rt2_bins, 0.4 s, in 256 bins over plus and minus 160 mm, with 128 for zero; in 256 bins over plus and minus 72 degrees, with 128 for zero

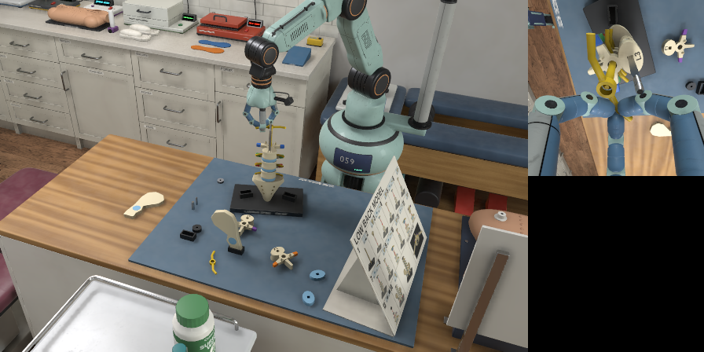R 459 -245 285, -5 1 -100, 82 -56 -4, 5, tips 0 -10 132, 10 5 132, -8 5 132. Base. Camera 1747 229 1054, -77 -28 -57, -36 93 3

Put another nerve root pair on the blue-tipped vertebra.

0 128 128 100 121 133 127 255 128 128 128 128 128 128 128 128 128 128 128 128
